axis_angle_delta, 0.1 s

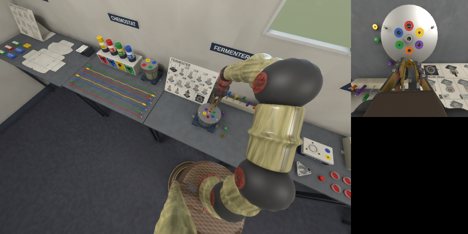R 594 149 969, -1 -1 -100, 0 100 -1, 24. Base. Camera 36 218 1722, 40 17 -90, 40 -92 0

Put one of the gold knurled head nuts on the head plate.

position: -0.1 0.0 -0.5; rotation: 0.14 0.99 -0.02 0.2; gripper: 1.4
base: 0.0 0.0 0.0
